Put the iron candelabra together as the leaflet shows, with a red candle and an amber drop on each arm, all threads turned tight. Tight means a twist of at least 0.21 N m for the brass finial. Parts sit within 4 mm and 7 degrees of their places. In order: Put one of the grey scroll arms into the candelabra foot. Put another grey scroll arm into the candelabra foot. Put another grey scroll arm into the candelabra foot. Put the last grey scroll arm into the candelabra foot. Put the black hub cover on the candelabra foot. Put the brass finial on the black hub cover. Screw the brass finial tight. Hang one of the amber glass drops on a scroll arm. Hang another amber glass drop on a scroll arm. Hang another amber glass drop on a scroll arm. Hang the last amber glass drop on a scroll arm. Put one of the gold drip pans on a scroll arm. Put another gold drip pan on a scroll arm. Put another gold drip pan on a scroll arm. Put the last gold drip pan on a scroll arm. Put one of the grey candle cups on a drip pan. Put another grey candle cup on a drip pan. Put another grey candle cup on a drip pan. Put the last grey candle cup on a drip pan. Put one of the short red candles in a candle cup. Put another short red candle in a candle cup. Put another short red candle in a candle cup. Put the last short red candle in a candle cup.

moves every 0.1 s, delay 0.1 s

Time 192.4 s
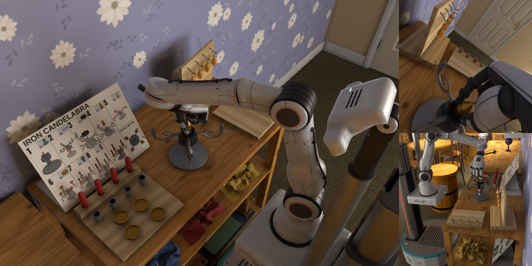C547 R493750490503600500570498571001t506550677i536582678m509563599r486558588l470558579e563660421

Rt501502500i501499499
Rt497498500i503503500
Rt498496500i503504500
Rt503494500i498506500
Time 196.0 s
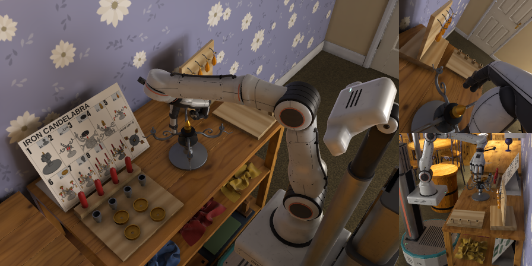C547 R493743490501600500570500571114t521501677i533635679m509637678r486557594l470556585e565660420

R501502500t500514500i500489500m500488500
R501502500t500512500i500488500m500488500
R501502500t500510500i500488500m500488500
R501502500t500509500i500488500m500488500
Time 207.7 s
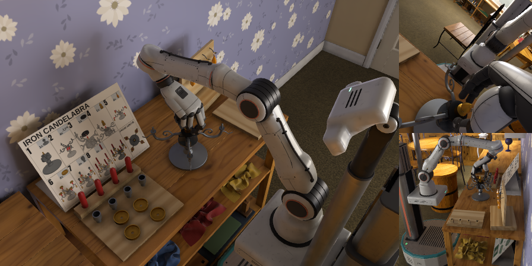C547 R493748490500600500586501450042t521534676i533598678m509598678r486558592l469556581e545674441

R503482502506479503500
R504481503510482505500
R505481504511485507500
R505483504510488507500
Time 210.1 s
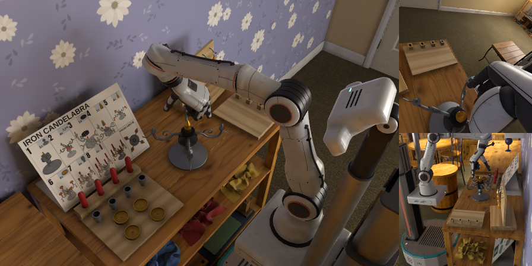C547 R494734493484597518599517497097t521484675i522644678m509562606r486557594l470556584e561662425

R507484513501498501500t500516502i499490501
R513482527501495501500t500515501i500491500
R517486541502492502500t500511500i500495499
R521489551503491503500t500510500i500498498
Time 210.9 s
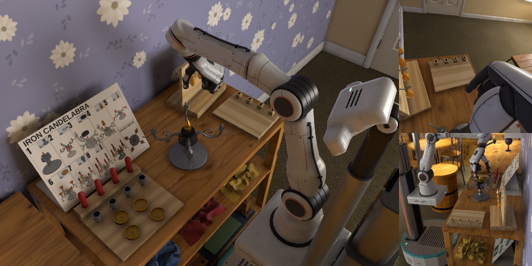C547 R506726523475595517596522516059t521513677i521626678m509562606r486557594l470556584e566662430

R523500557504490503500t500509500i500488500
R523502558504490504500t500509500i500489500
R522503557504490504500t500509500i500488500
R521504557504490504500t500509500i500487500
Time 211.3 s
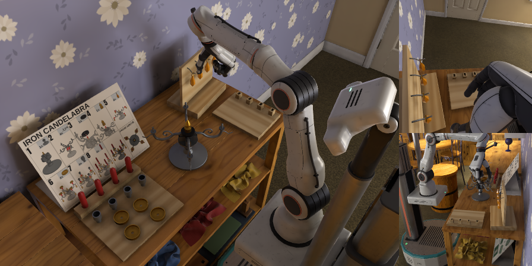C547 R515726548467593515591527532041t521524677i521611678m509562606r486557594l470556584e567664438

R520506558503490504500t500510500i500488500
R520509558503491504500t501507499i501492499m500500499r500500499l500500499
R519511557504491505500t500500499i500497500m500501500r499500500l500499500
R515514553504491505500t500502499i500496499
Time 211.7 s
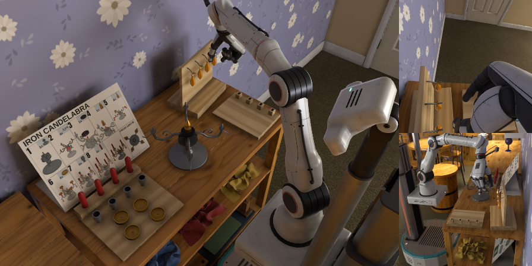C547 R524729573460591511583531546022t521536677i522597678m509561605r486557594l470556584e568670452

R511516547503492504500t501513498i501486497m500500497r500500497l500500498
R504517533502495502500t500500501i499500500m499500500r501500500l501500500
R499514518502498502500t500501500i499500500m500500501r501500500
R497507506t499494501i499508501m500500502r500500502
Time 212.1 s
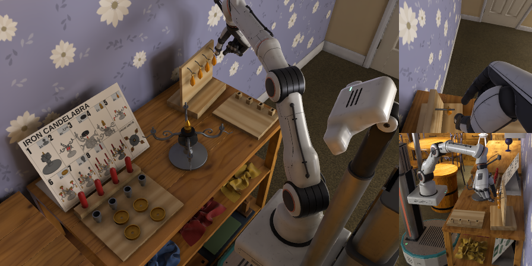C547 R529737593455589507576534556011t522543675i522589677m509562603r486557592l470555583e568680467

Ri500504501l500500501
hold
hold
hold
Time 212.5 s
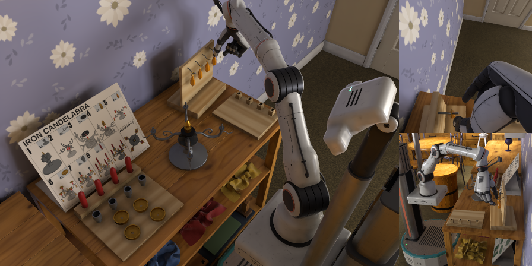C547 R528739595454588509575534557020t521537676i522596678m509562605r486557594l470555585e568681468

hold
R499499498
hold
R499499498
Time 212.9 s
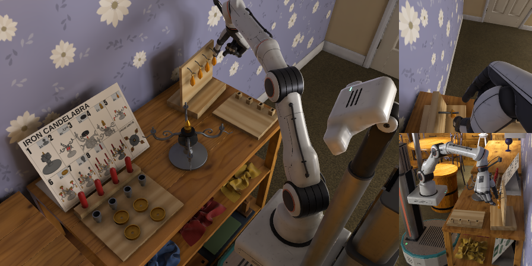C547 R528739595453588509575534557021t521537676i522596678m509562605r486557594l470555585e568681468

hold
hold
hold
R496508500
R491517501500501499500
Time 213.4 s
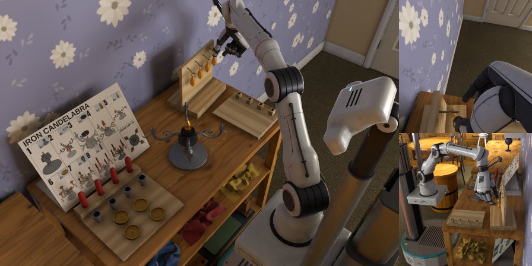C547 R528739594454588509575534557021t521537676i522596678m509562605r486557594l470555585e568681468

R489521501
R489518500
R492516500
R493513500
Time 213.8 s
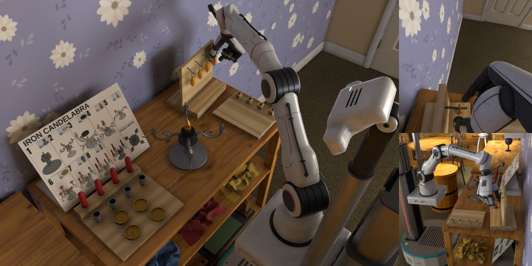C547 R523747595455589509576533556021t521537676i522596678m509562605r486557594l470555585e566683469

R496506500
hold
hold
Rt500503500i499497500
Rt500505500i500494500
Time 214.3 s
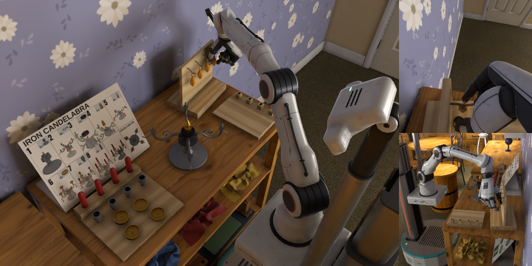C547 R521751596454589509576533556021t521537676i522596678m509562605r486557594l470555585e565684470

Rt500505500i500494500
Rt500504500i500494500
Rt500504500i500494500
Ri501493500
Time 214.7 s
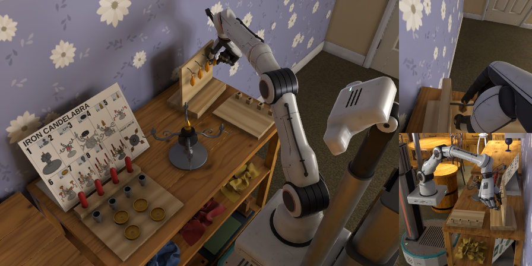C547 R521751596454589509576533556012t521542676i522589679m509562605r486557594l470555585e565684470

Rt500504500i501493500
Rt500501500i500497499
Rt500505499i500495498m500500499r500500498l500500499
Rt501509497i501492497m500499495r500500496l501500496
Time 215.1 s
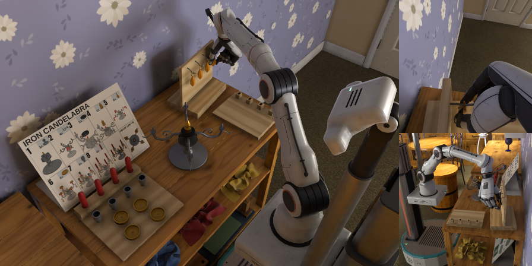C547 R521751596454589509576533556007t521544677i522584679m509562605r486557594l470555585e565684470

Rt501510497i501491497r500500496
Rm500500495r500500496l501501496
Rt501510497i502490497m500500495r500500496l501501496
Rr500500496
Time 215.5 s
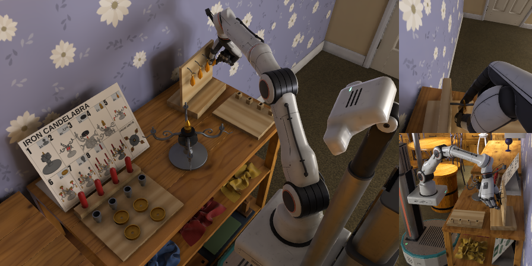C547 R521751596454589509576533556005t521546676i522583678m509561600r486557590l470556581e565684470

Rt501510498m500500496r499501496l500501497
R502498499m500500496r499501496l500501497
R505494496
R509490493m500500496r500501496l500501497
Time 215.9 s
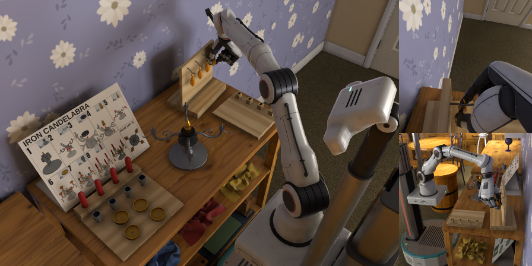C547 R522751596455589509576533556005t521546676i523583678m509562595r486557584l470557576e565684470

R513487491
R515488488500499500500i501490497m500501497r500502498l500501498
R512487483500495500500
R507485477500490499500m500502498r499502499l500501499
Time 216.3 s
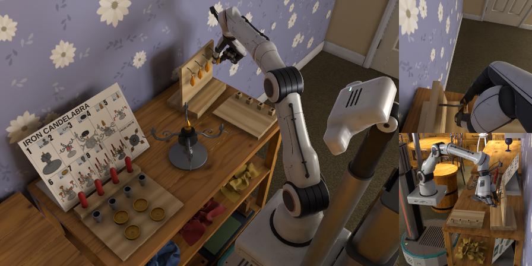C547 R526747593454588509576533556005t521546676i523583678m509562591r486558581l469558573e568679465

R498482469499482499500
R491480461498475499500
R485480458498472499500
R481482459499470498500
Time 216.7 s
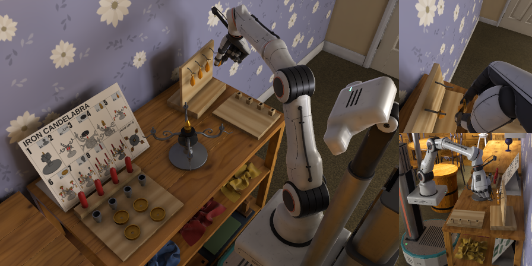C547 R526740579454589496559533574006t521547676i523583678m509564589r485560580l469559572e572670455

R478485460499469498500
R477487461498469499500
R475489463498469499500
R474490464498469499500
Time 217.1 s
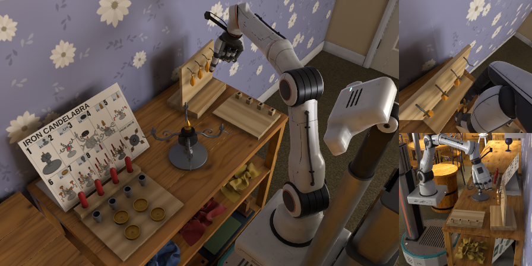C547 R517733560463590476521533592006t521547676i523583678m509564589r485560580l469559572e574665446

R472491464499469499500
R472493465499470499500
R470494466499470498500
R469496466499469499500
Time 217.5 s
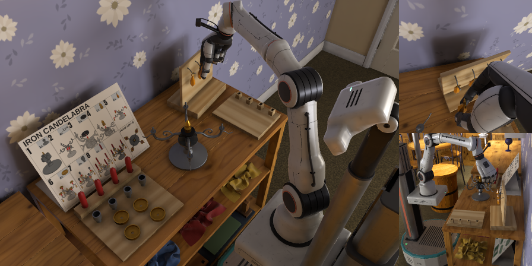C547 R506730544481590462479534592006t521547676i523583678m509564589r485560580l469559572e572665444

R469498466500469499500
R469499467500470499500
R468499468500470499500
R468501469500469499500
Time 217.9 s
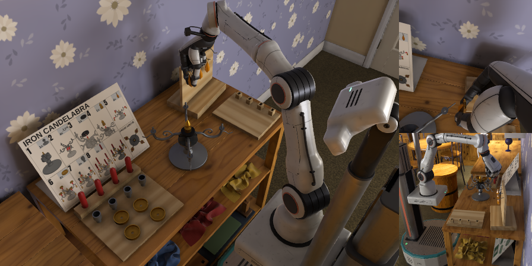C547 R494729530503591458441535573006t521547676i523583678m509564589r485560580l469559572e567667446

R468503469500469499500t502509498r500501499
R468504469500470499500
R468505470500470500500
R467507470501470500500
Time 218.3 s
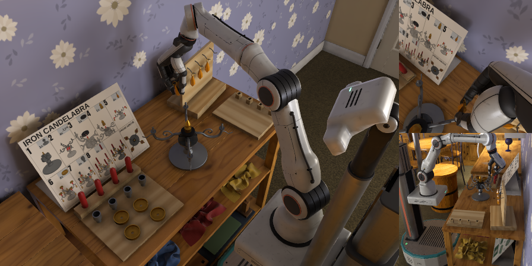C547 R480730517524591466415536539006t522547676i523583678m509564589r486561579l469559572e558671448

R468509471501470500500
R468510472501470500500
R469512473501471500500
R469514473501471500500
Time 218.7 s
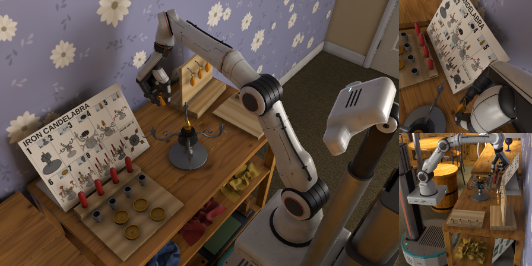C547 R466734506537591483407537497006t522547676i523583678m509564589r486561579l469559572e547678451

R470516474501470500500
R471518476501470501500
R473522477501470501500
R475525479501470501500
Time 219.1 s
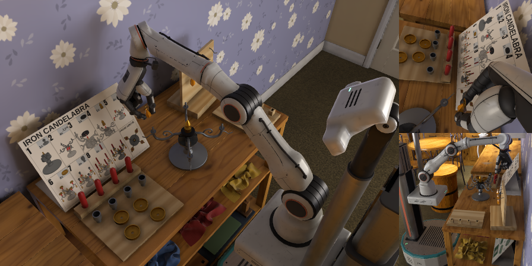C547 R453741496540592503418537456006t522547676i522583678m509564589r486561579l469559572e533688451

R477531480501470501500
R482535483501472501500
R492537487500478501500
R502535492500484501500
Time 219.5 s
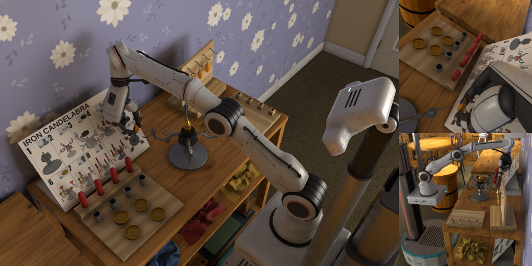C547 R442755488533592522445538425006t522547676i522583678m509564589r486561579l469559572e522700450

R508527497500491501500
R510518500500496501500
R508508501
hold
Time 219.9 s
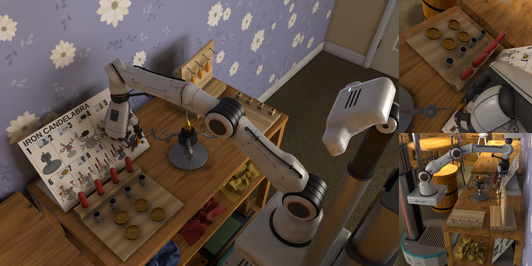C547 R443768486529592528459538417006t522547676i522583678m509564589r486561579l469559572e524696447

hold
R501499500
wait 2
R502499501
hold
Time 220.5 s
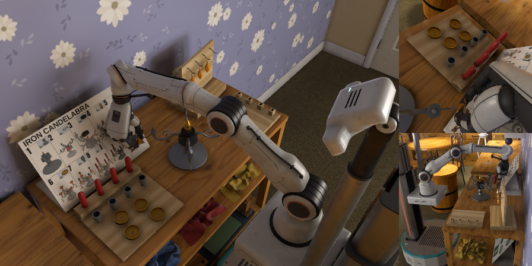C547 R444768486528592527458537417006t522547676i522583678m509564589r486561579l469559572e524695447

R502499501
hold
hold
hold
R502499501497499501500
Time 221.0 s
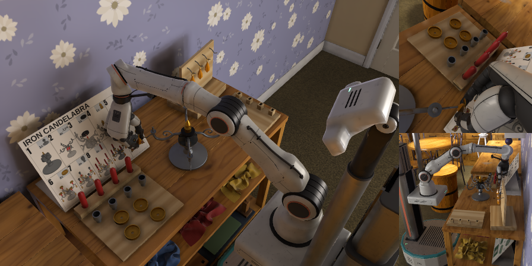C547 R444768487528592527458537417006t522547676i522583678m509564589r486561579l469559572e525695447

R504501502493497501500
R505502502492496501500
R505502501495497501500
R506501500
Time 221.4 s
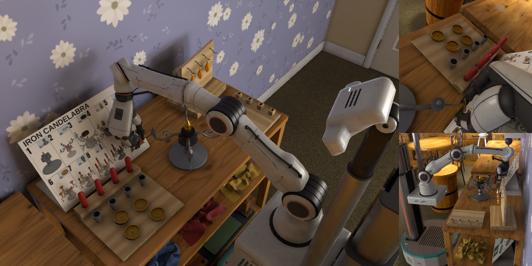C547 R445769487526595520461529413006t522547676i522583678m509564589r486561579l469559572e524697450

R506502500
R506502500
R506501501
R506501501499500500500
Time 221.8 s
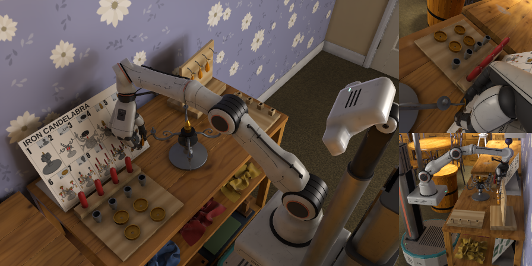C547 R447770487526595520462529412006t522547676i522583678m509564589r486561579l469559572e526696450

R505501500
R505502500
R505501500500501499500
R505501500501501497500
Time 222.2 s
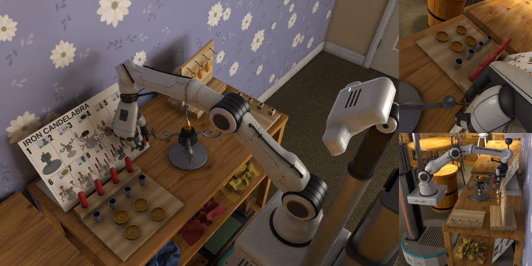C547 R449771487526595519462528412006t522547676i522583678m509564589r486561579l469559572e527694450

R504502500501501496500
R503502500500500496500
R503502501500500495500
R503501500500501496500
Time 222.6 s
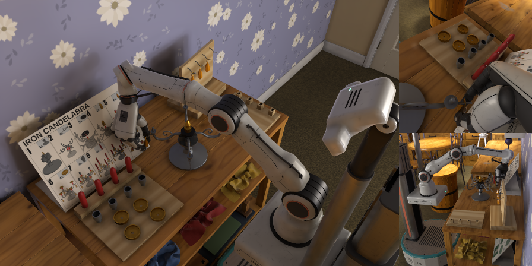C547 R450772488531593519462531413006t522547676i522583678m509564589r486561579l469559572e525696450

R502500499
hold
hold
Rt501507498i501492498
Rt500502499i500497499
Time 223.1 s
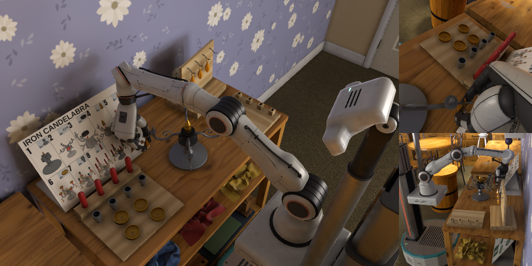C547 R451773488534592519463532413006t522547676i522583678m509564589r486561579l469559572e524698451

Rt500499500i500501500
Rt500499500i500501500
Rt500498500i500502500
Rt500497500i500502500
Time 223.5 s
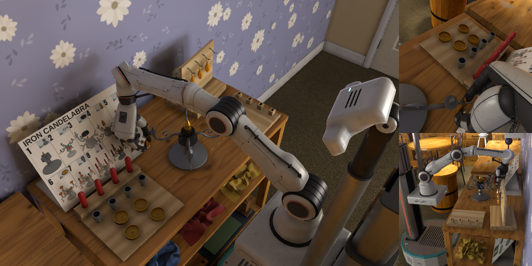C547 R451773488534592519463532413008t522545676i522585679m509564589r486561579l469559572e524698451

Rt500495500i499507499m500499502r500499502l500499502
Rm500500503r500496505
Rt500499500m500498509r500498508l501497507
Rm500499506r500499506l501499504
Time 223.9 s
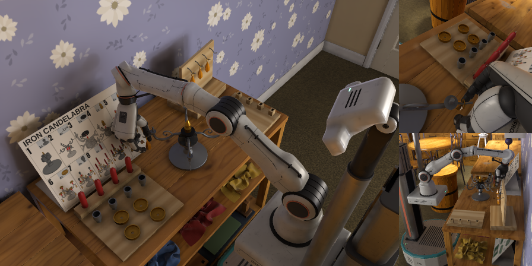C547 R451773488534592519463532413015t522541676i522591678m510564591r486559582l468559574e524698451

R501498500500500501500t500497500i500503500m499499509r500500503l501498507
R500490498500499503500i500503500m499500508r500500503l501499506
R499483496500499505500t500496500m499500507r500500503l501499505
R499486497500499504500r500500503
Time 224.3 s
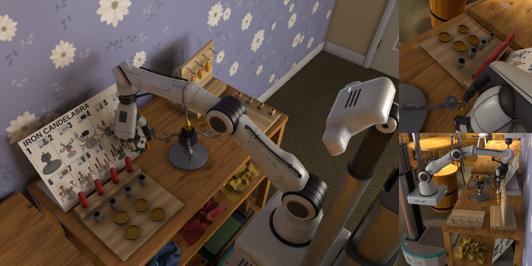C547 R451771487532593519463531413019t522538676i522595678m509562602r486558588l469556582e525697450

R501494499499500502500m500500502r500500503
Rr500500503
hold
R500497499
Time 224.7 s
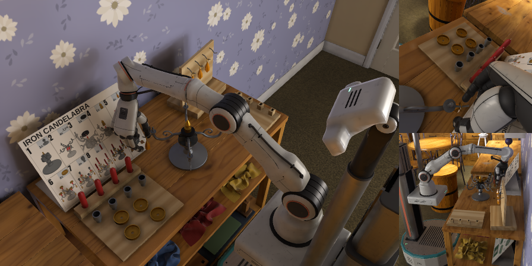C547 R450768487529594519462529412021t522537676i522596678m509561605r486557593l470555584e526694450

R498485497500500502500
R496470494500502503500
R497456494500509502500
R502451496499517499500
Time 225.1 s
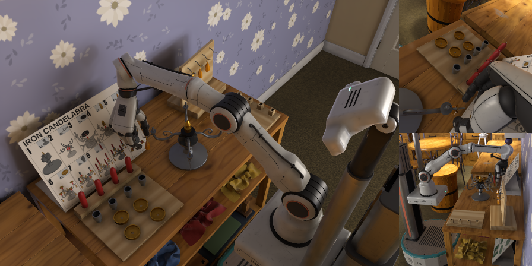C547 R449764486527594519461529412021t522537676i522596678m509561605r486558594l470556584e527693449

R510452501498527498500
R518457505497536497500
R524466510497541496500
R526475513497541496500
